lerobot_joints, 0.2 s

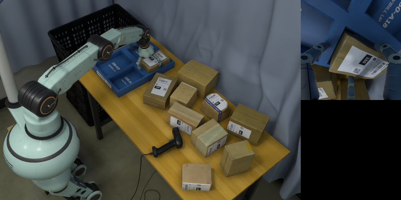R joints -18 78 34 -6 53 20, 702 215 76, 19 0 -98, 98 1 19, 123, tips 0 -69 147, 60 35 146, -60 36 147. Torso joints 306. Base. Camera -182 -999 1467, 39 53 -76, 80 -60 -1
{"j1.pos": -17.6, "j2.pos": 77.6, "j3.pos": 33.6, "j4.pos": -5.8, "j5.pos": 53.3, "j6.pos": 19.8, "grip.pos": 86, "thumb_x.pos": 0.0, "thumb_y.pos": -68.7, "thumb_z.pos": 146.7, "index_x.pos": 59.7, "index_y.pos": 35.4, "index_z.pos": 146.5, "middle_x.pos": -60.3, "middle_y.pos": 35.5, "middle_z.pos": 146.5, "t1.pos": 306.1, "forward.pos": 0.0, "left.pos": 0.0, "turn_left.pos": 0.0}

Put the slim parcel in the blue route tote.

{"j1.pos": -17.6, "j2.pos": 77.6, "j3.pos": 33.6, "j4.pos": -5.8, "j5.pos": 53.3, "j6.pos": 19.8, "grip.pos": 87, "thumb_x.pos": 0.0, "thumb_y.pos": -69.8, "thumb_z.pos": 146.6, "index_x.pos": 60.6, "index_y.pos": 35.0, "index_z.pos": 146.4, "middle_x.pos": -60.3, "middle_y.pos": 34.5, "middle_z.pos": 146.5, "t1.pos": 306.1, "forward.pos": -0.2, "left.pos": 0.0, "turn_left.pos": 0.0}
